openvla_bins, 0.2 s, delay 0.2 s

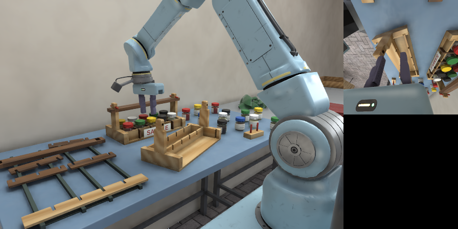R -90 -16 820, 6 98 21, -77 -9 64, 35. Base. Camera 383, 0 -97 -26

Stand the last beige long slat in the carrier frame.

106 141 94 125 138 127 171 128 128 128
